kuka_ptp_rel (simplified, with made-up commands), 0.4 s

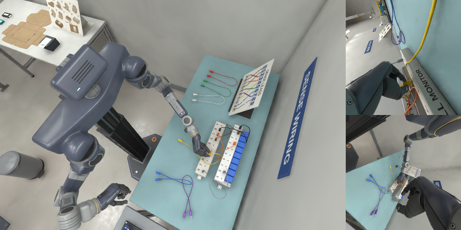R joints 106 56 -51 122 120 -106 -89, 280 -303 347, 56 10 -82, -18 98 0, 14, tips 15 26 124, 15 68 125, 6 43 74, -10 40 66, -22 39 59. L joints 82 28 -114 87 -88 12 36, 522 92 68, 92 -1 -40, 1 100 -1, 0, tips 16 -37 124, 16 -58 126, 6 -45 63, -10 -43 56, -22 -42 51. Torso joints 737. Base. Camera 574 -203 1222, -29 35 -89, 89 44 -12

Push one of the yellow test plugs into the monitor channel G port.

R: PTP_REL {A1 -0.28, A2 0.19, A3 -0.02, A4 0.04, A5 -0.05, A6 0.24, A7 0.24}
R: GRIP(14.1)
L: PTP_REL {A1 2.77, A2 -3.81, A3 1.63, A4 -3.98, A5 7.98, A6 4.20, A7 -12.64}
L: SET_thumb({thumb_x 0.1, thumb_y -1.7, thumb_z -1.6})
L: SET_index({index_x 0.8, index_y 1.9, index_z -1.9})
L: SET_middle({middle_x 0.1, middle_y -0.7, middle_z -1.0})
